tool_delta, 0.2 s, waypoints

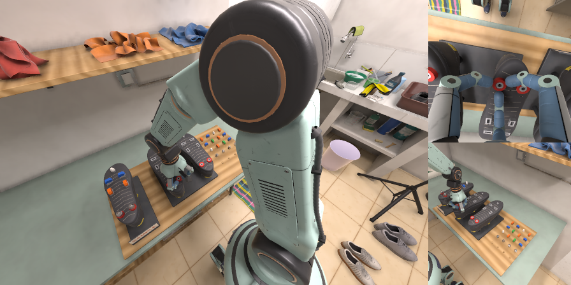R -151 557 288, 0 100 0, -95 0 -30, 25, tips 0 -21 132, 18 9 132, -18 9 132. Base. Camera 714, 0 75 67, 100 0 0

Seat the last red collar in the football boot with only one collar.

R500500493500500500506t500498500i502501500m497503500 B500500500
